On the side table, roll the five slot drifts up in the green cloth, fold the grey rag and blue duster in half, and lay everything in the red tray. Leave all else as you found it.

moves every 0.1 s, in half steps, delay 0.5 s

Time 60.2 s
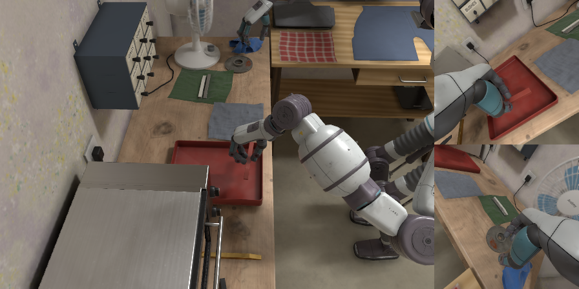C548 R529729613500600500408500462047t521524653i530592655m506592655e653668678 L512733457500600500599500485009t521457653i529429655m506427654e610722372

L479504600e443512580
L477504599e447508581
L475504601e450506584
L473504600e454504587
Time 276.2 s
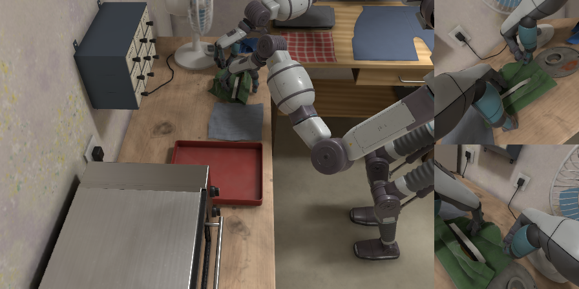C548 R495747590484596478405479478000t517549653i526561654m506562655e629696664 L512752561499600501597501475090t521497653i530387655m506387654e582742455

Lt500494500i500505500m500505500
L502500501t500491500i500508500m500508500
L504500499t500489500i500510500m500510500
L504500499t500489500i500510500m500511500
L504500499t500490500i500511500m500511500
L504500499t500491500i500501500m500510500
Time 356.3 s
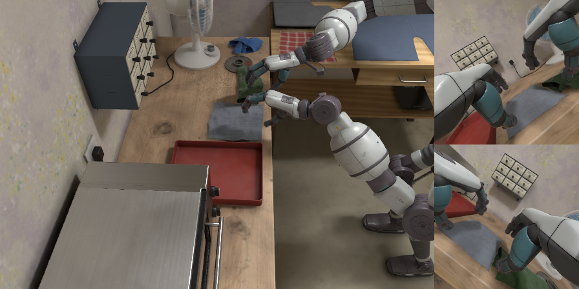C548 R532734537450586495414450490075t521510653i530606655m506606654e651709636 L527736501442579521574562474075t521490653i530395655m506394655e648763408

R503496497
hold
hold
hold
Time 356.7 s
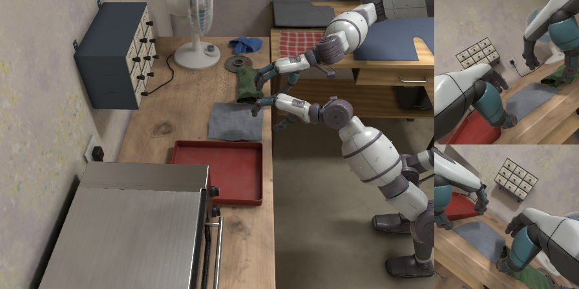C548 R537734534450587495414450491075t521510653i530606655m506606654e657709633 L531737498442579521574562473075t521490653i530395655m506394655e653763405

hold
hold
hold
R501506498t500496500i500504500m500504500 L501506498t500504500i500496500m500496500
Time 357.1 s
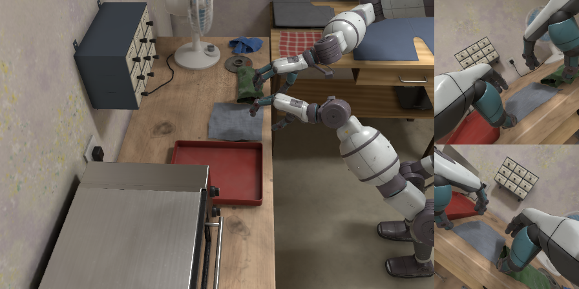C548 R537734534450586495414450491075t521510653i530606655m506606654e656709632 L531737498442579521574562473075t521490653i530395655m506394655e653763405

R501516498499500502500t500494500i500505500m500506500 L501514498501498498500t500506500i500494500m500494500
R501526496499500504500t500495500i500505500 L504522495499498498500
R502532494498498506500 L506526493499496498500
R503542490500498508500 L506536491499496496500
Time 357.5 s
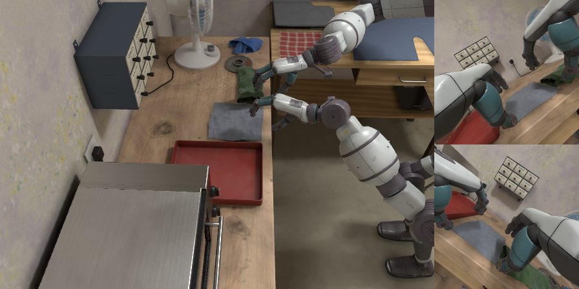C548 R537734534450587495414450491075t521510653i530606655m506606654e656709632 L531737498442579521574562473075t521490653i530395655m506394655e653763405

R503548490500498508500 L506542493500496494500
R503552490498498508500e518530488 L504546493499496496500
R500552494498500506500e516528488 L504544495499496498500
R499548496499500504500e514526487 L503542497
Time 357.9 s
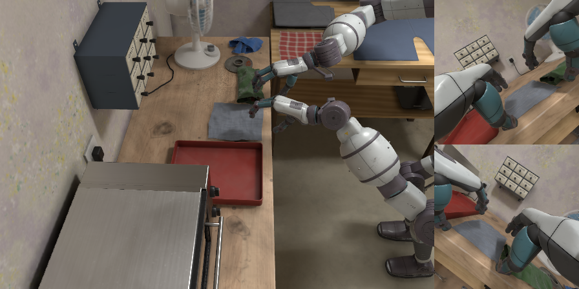C548 R537738534449586494415448491085t521505653i530611655m506611654e658712631 L532740498443579520575561474086t521495653i530389655m506389655e655764405

R499540498e509520490 L501536498
R501534498 L499530498
R500528500 L500524500
R498520499 L500518500
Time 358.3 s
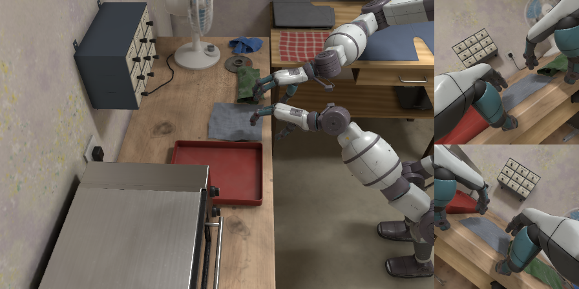C548 R537748532444583493418444490086t521505653i530611655m506612654e662719629 L533749496445581518578558476086t521495653i530389655m506389655e661766406

R500514500 L500514500
R500508500
hold
L500500500
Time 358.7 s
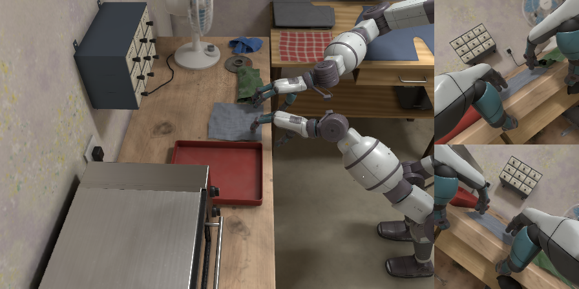C548 R536756531443582493419443490086t521505653i530611655m506612654e664723627 L533756495445582517578558476086t521495653i530389655m506389655e664767406

hold
hold
R500502500 L500502500
L500504500
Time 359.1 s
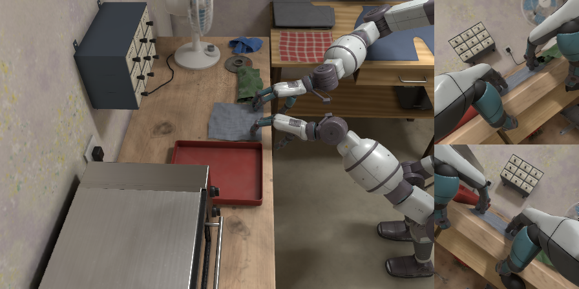C548 R536759531443582493419443490086t521505653i530611655m506612654e664724626 L533759496445582517578558476086t521495653i530389655m506389655e664767406

R500504500 L500504500
R500504500 L500504500
R500504500
R500504500 L500504500
R500504500 L500504500
R500504500 L500504500
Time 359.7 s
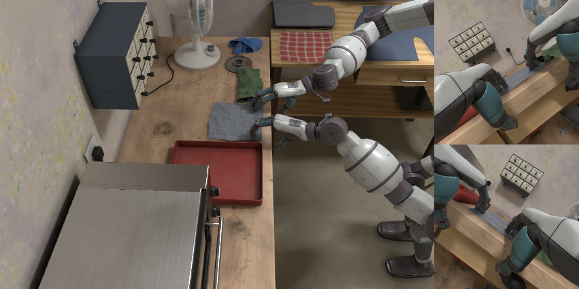C548 R536759531443582493419443490086t521505653i530611655m506612654e664724626 L533759496445582517578558476086t521495653i530389655m506389655e665768406

R502504499 L502504499
R507504498 L506504500
R511504497 L511504499
R513504497 L513504497
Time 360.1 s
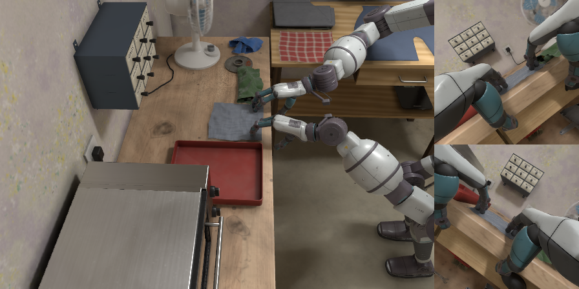C548 R536760531443582493419443490086t521505653i530611655m506612654e665724626 L533760496445582517578558476086t521495653i530389655m506389655e665768406

R517504498 L516504496
R519504497i500499500m500499500 L519504497
R519504497i500498500 L521504498
R520504495 L521504498
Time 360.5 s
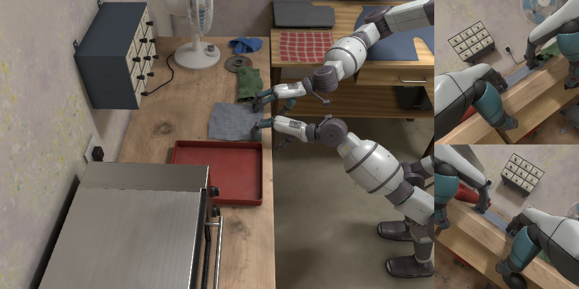C548 R537761531443582493419443490086t521505653i530612655m506612654e665725626 L534761495445582517578558476086t521495653i530389655m506389655e666768406

R521504498 L519504497m500501500
R521504498i500497500m500498500 L520504495m500502500
R519504497m500497501 L520504495
R520504495 L519504497i500502500
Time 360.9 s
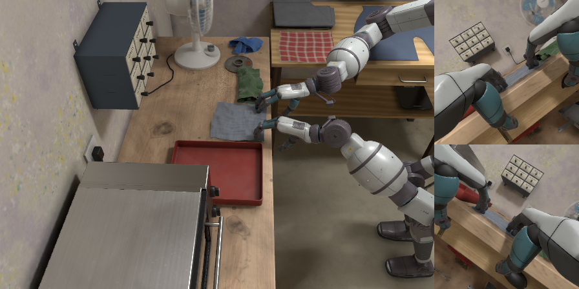C548 R540761530443582493419442490087t521505653i530613655m506613654e667726626 L537761495445582517578558476087t521495653i530389655m506388655e669768405

R521504498i500497500 L519504497
R521504498m500496500 L519504497m500503500
R518504496 L519504499i499502500
R513504497 L515504498
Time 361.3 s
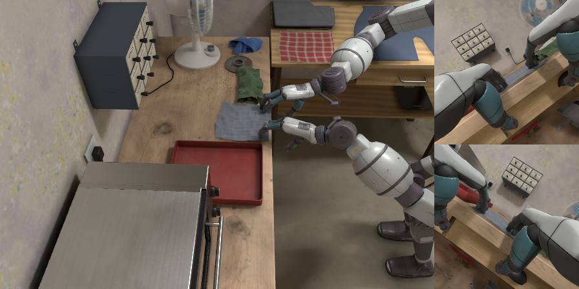C548 R545761529442581493419442490087t521505653i530612654m506613654e671726627 L542761494444581517578558476088t521496653i530388655m506387654e674769404

R511504499m500496499 L511504499m501503500
R507504498 L507506498m501504500
R504504499m500496500 Li500502500
Rm500496500 Lm500504500
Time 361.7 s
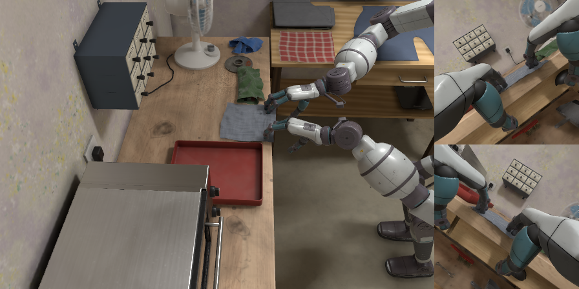C548 R549761529442581493419442490087t521505653i530611654m506613655e673727627 L546761493444581517578558476088t521496653i530388654m506387654e678770403

hold
Ri500498501
Rt500503500i500496500m500498500 Lt500497500i500504500m500502500
R498504499500500500500t500506500i500494500m500499500 L499504502t500494500i500506500m499500500
